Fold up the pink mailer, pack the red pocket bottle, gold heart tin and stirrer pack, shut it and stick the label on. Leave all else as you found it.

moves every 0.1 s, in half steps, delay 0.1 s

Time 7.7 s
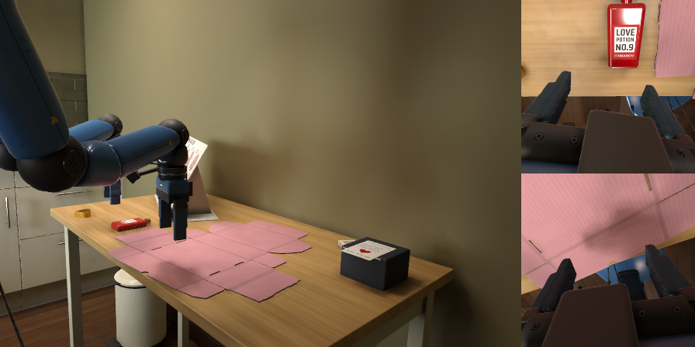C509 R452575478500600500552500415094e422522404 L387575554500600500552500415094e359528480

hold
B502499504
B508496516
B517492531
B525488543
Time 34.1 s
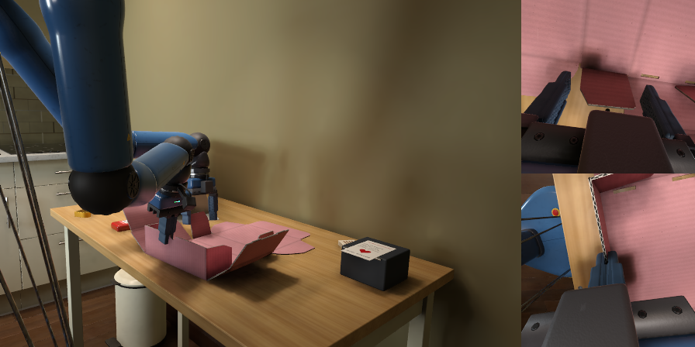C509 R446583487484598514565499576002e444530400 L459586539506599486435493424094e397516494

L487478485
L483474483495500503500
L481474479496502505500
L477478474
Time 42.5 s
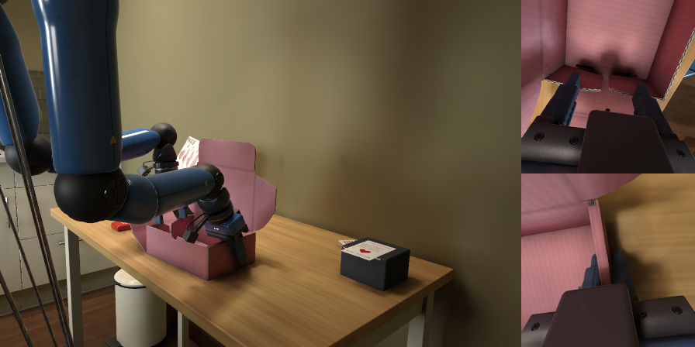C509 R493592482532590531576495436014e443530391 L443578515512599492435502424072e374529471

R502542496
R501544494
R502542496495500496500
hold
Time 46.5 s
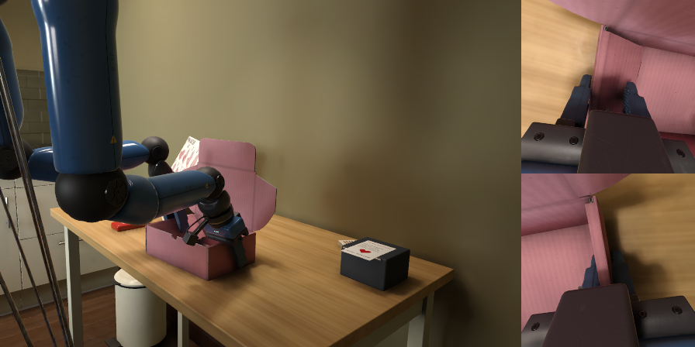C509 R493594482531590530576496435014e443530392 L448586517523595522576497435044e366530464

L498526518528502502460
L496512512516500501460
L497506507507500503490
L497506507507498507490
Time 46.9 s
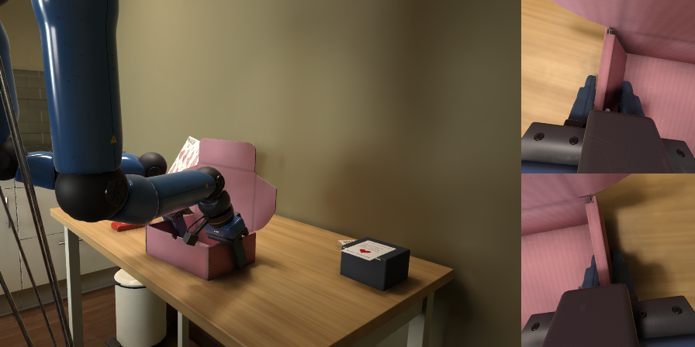C509 R493594482531590530576496435014e443530392 L448590521522589539575510435029e364530462

L497504507508498509490
L501504504506498505492
L499498506500498500474
L498496504497500495500
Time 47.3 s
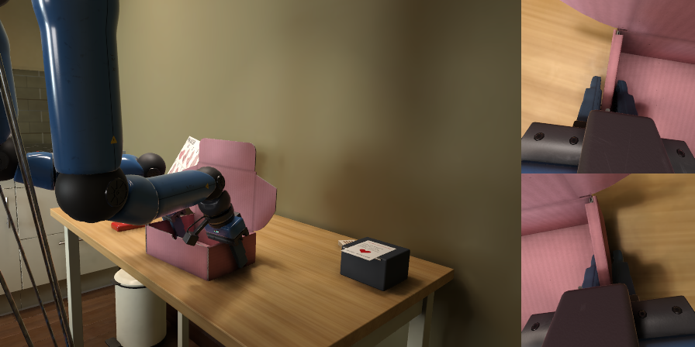C509 R493594481531590530576496435014e443530391 L446591522521589541575512435017e363530462

L496498505498500497500
L497496507499498498500
R503514498 L497498507500498500500
L499504506
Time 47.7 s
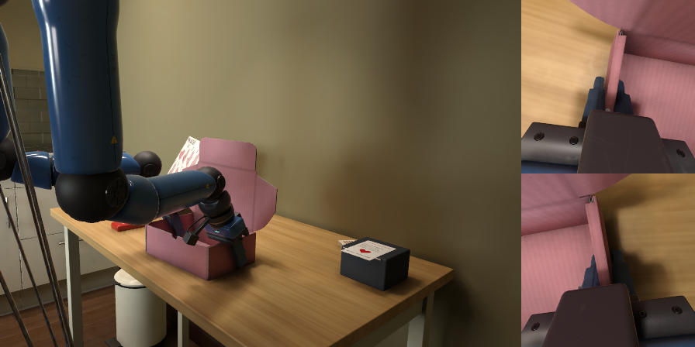C509 R492594482530590531576497435014e443530391 L447590521527589536576503435013e362530461

L498510504502500503509
L498514504
L498520504
L498528504
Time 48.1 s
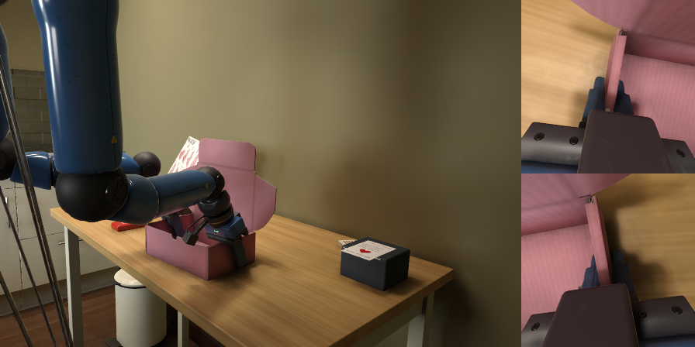C509 R492594482531590530576496435014e443530392 L447591522528589535576502435013e362530461

L498536504
L499534503
L499532503
L498528501
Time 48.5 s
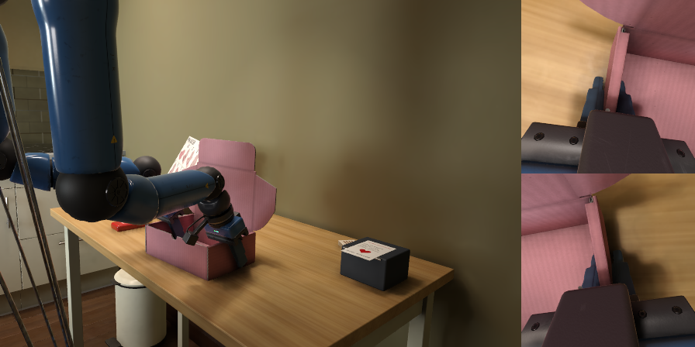C509 R492594482531590530576496435014e443530392 L447593522528589536576503435015e362530462

hold
hold
hold
R503510498499500496521 L501510502500500500522
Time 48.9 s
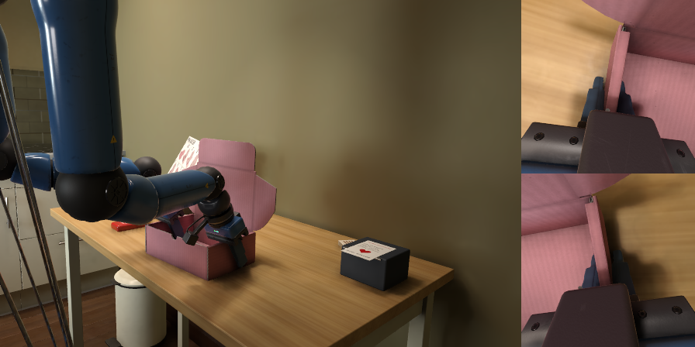C509 R492594482531590530576496435014e443530392 L447594522528589536576503435014e362530462

R501502497 L503492498499500498500
R492476489501500497500 L495462489499500498500
R482442478502500499500 L485430479498500497500
R474412469498500504500 L472412471494500502500
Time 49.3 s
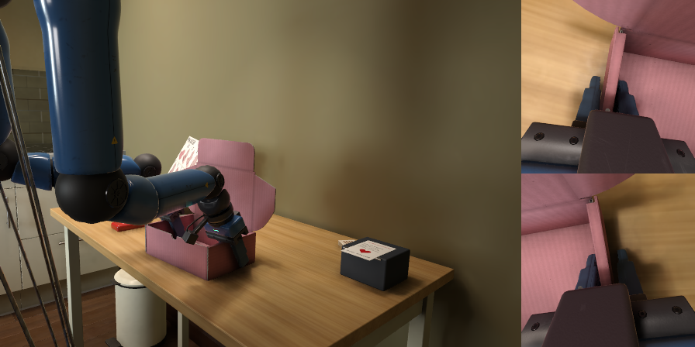C509 R492592481531590530576496435033e442531390 L447590521528590534576501435029e361531461

R478400464489500508540 L463402472490500510540
R519406467484490509540 L453408506487502514540
R567426470484480509530 L440426547486506515536
R602456468483476507500 L429458573485506513500
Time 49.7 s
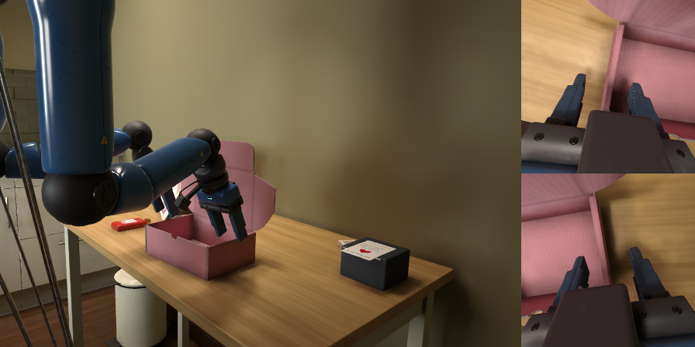C509 R490572474526593525578495438064e441530388 L438570517524593528576500434065e358530459

R615480462483474507500 L420488585486506515500
R616492456483474507500 L414502587486506515500
R615494455483474507500 L412510583486506515500
R616494453483474507500 L414530579486506515500
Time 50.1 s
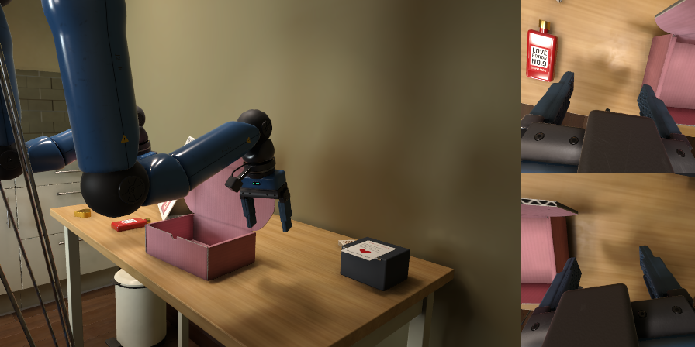C509 R513566466516597518589493454079e450530399 L422565534516597517572500431086e364530465

R619496454483474507500 L422552576486506515500
R618498457485474506500 L434570566487504514500
R617502458485476506500 L446574555489504512500
R613504456485476506500 L460560540492504510500
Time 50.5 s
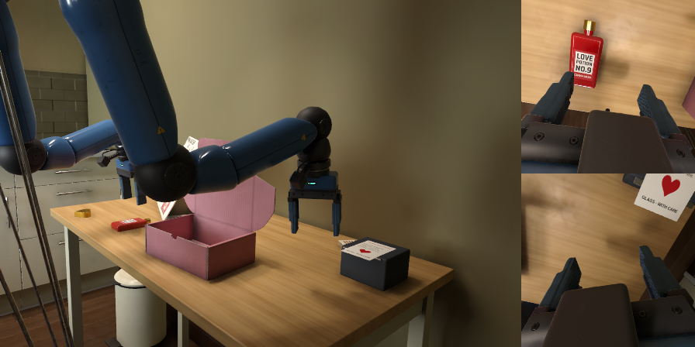C509 R535565457509599510596494471079e468525408 L407573548507599507569500428086e368529475

R602504458485478506500 L472538527495502506500
R579502467488482504500 L485518513498502504500
R553502478493488500500
R525502490
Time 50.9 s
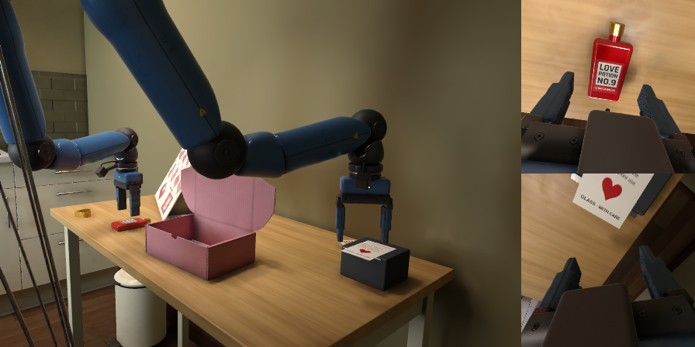C509 R558566448503600500599497488079e487516413 L399585556501600501568500426086e369528481

R508498497499498498500
hold
hold
hold
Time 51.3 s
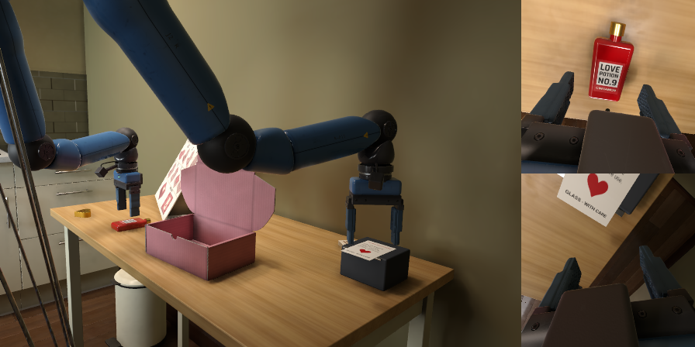C509 R563566446503600497600497493079e489514413 L399585556501600501567500426086e369528481

hold
L499500498
L499498498
hold
hold
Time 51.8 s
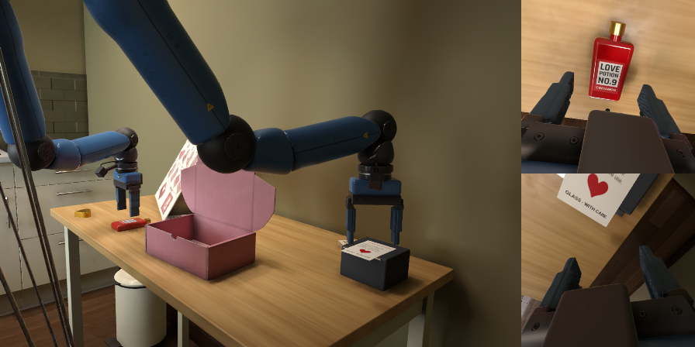C509 R563566446503600497600497493079e489514413 L399585556501600501567500426086e369528481

hold
L505526504
L508552509
L508550509
L506534505
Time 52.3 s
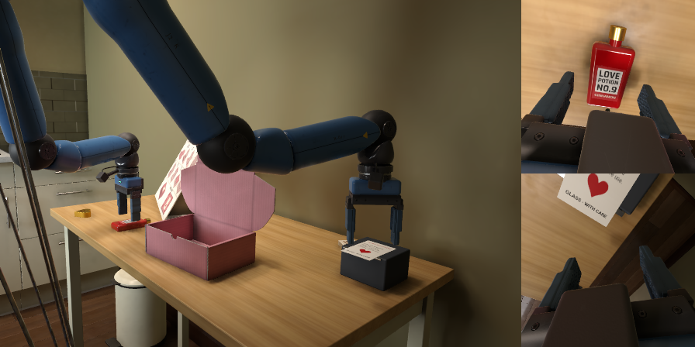C509 R563566446503600497600497493079e489514413 L400591557501600501567500426086e370527482

L504518502
hold
R499500498
L499498498500500500466
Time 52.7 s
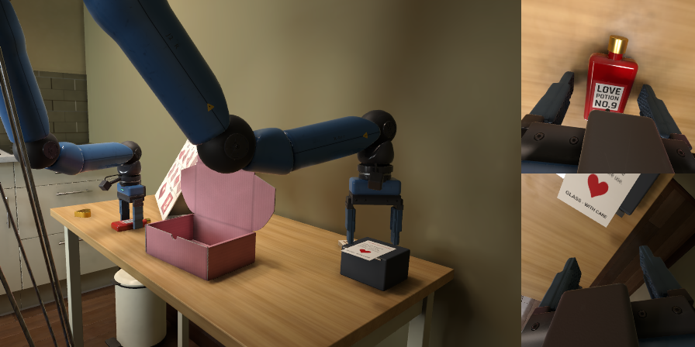C509 R563566446503600497600497493079e489514413 L401595558501600501567500426086e370527484

L499500498
hold
hold
hold
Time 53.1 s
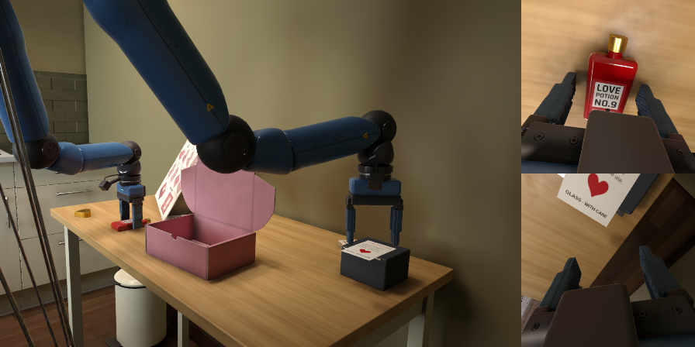C509 R563567446503600497600497493079e489514413 L401595558501600501567500426074e370527483

hold
L500496500
L500484500
L500466500
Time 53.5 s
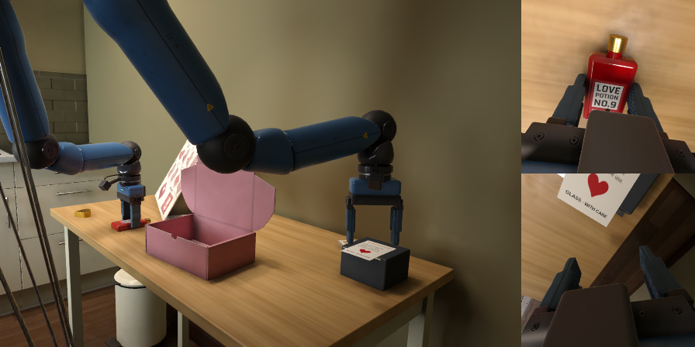C509 R563567446503600497600497493079e489514413 L401595558501600501567500426056e370527483

L500448500
L499440498
L499460498
L499486498
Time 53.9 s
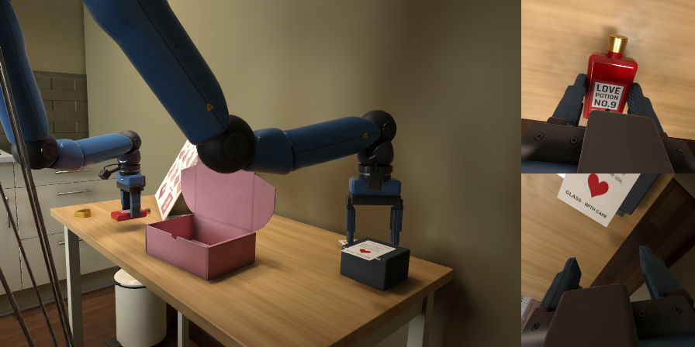C509 R563567446503600497600497493079e489514413 L401585558501600501567500426056e370527483

hold
hold
L529470472509498492500
L558440443517496486500
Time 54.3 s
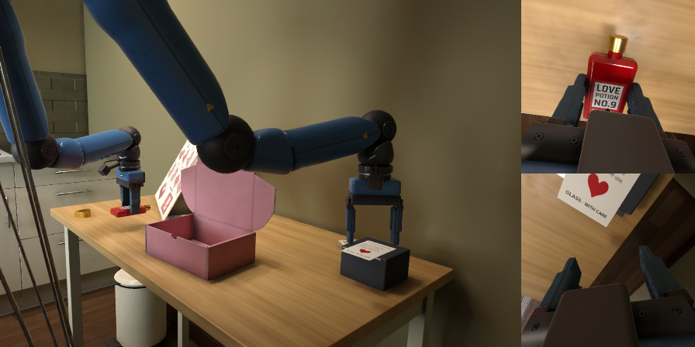C509 R563567446503600497600497493079e489514413 L401583557502600502568500426056e370527483

L566428430519496485500
L569432428516496484500
L574446424513496486500
L577462425509496489500
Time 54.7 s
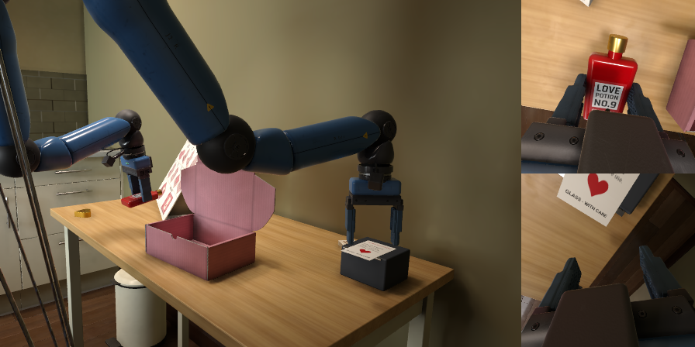C509 R563567446503600497600497493079e489514413 L416569542513598515570502429056e366530469

L580478422504496492500
L584492417501496497500
L586500416496496501500
L586504416491496504500
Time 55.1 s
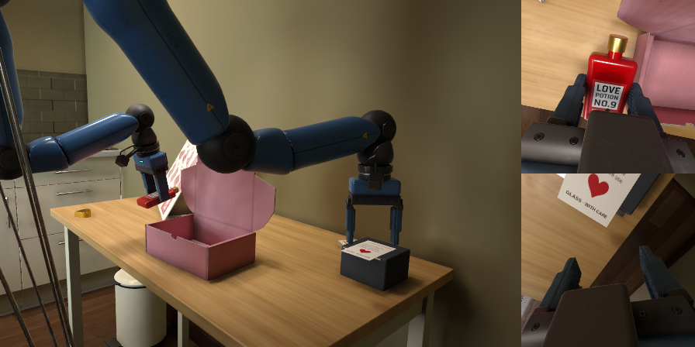C509 R562567446503600497600497493079e489514413 L431565527516597519572502431056e365530464

L584510417487496509500
L583516420484496511500
L575520429482496513500
L564518438485498513500
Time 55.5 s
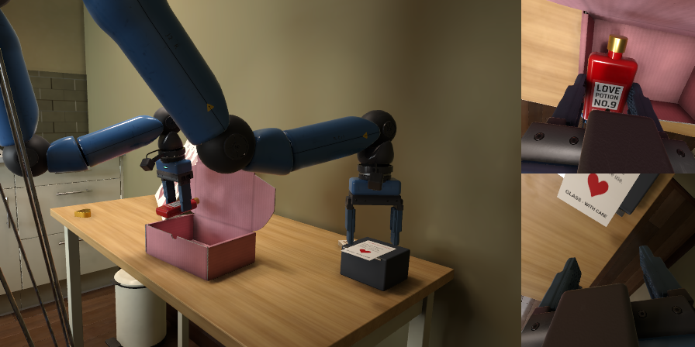C509 R563567446503600497600497493079e489514413 L452568507508599509575500433056e375529468

L547514452488498511500
L530508467490498507500
L516502484
hold
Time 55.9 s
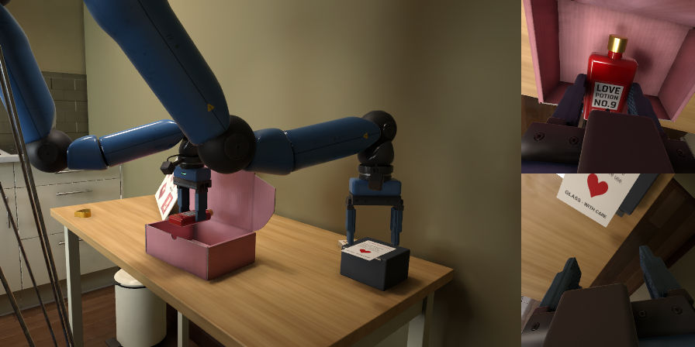C509 R563567446503600497600497493079e489514413 L461571497501600501576500434056e386526470

hold
hold
L500536500
L500572500
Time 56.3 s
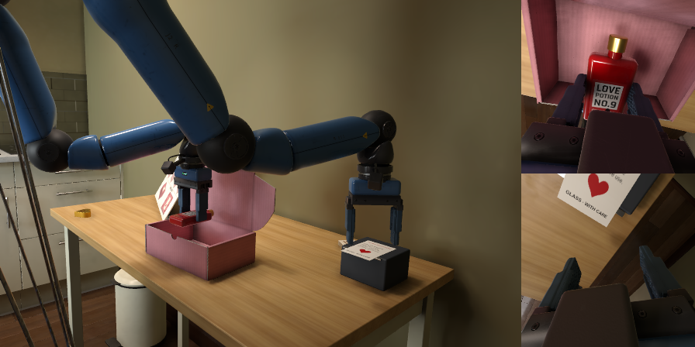C509 R562567446503600497600497493079e489514413 L461572498501600501576500434056e387526470

L497586499
L498580501
L498566501
L498546501500500500510
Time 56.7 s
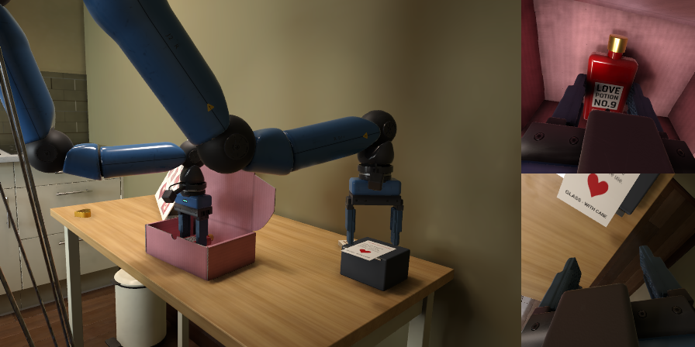C509 R563567446503600497600497493079e489514413 L461590498501600501576500434056e386527470

L497524499500500500509
hold
hold
hold
